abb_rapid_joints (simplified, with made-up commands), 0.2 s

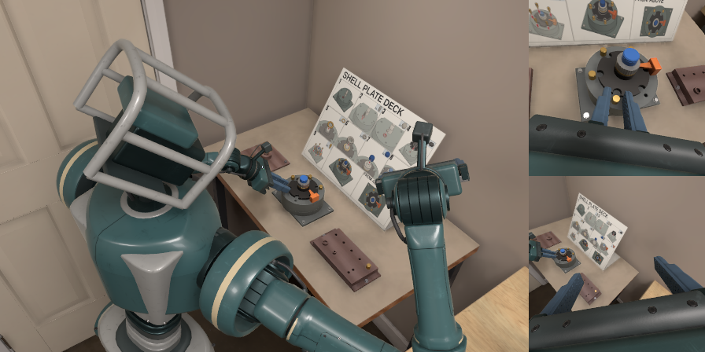R joints 32 82 35 123 -80 92 -5, 350 -359 505, 83 25 -49, 47 -80 38, 110. L joints 36 36 -53 106 -141 49 14, 530 65 76, 58 -52 -62, -66 -75 0, 19. Torso joints 446. Base. Camera -273 -513 1037, 57 46 -68, 63 -78 -1
T_ROB_R: MoveAbsJ [31.7,81.6,34.6,123.4,-79.7,92.4,-4.5], v10, fine, tool0;
T_ROB_R: g_MoveTo 110.0;
T_ROB_L: MoveAbsJ [36.3,36.2,-52.6,106.1,-140.7,48.9,14.0], v10, fine, tool0;
T_ROB_L: g_MoveTo 19.3;
Set_torso [446.5];
Set_base [0.0,0.0,0.0];

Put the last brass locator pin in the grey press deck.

T_ROB_L: MoveAbsJ [36.7,37.2,-51.9,108.7,-140.2,50.8,15.0], v80, fine, tool0;
T_ROB_L: g_MoveTo 27.3;
Set_base [0.0,0.3,0.0];
